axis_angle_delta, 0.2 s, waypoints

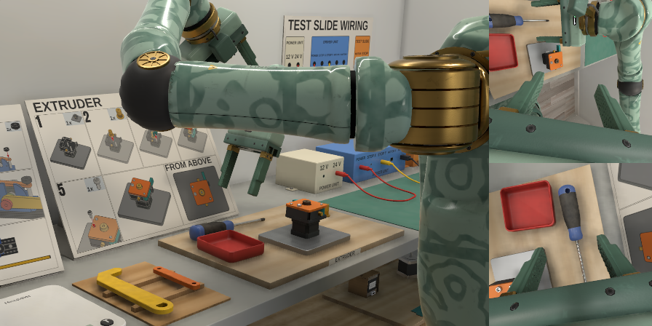R 606 -14 106, -1 42 -91, 100 0 -1, 70. L 529 80 319, 1 -69 -72, -25 -70 67, 70. Base. Camera -304 951 450, 66 -71 -22, -73 -69 4

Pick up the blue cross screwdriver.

right position: 0.7 0.6 -0.9; rotation: 0.15 -0.92 -0.37 0.7
left position: 0.0 0.0 0.0; rotation: -0.68 -0.45 -0.58 0.2
base: 0.0 0.0 0.0
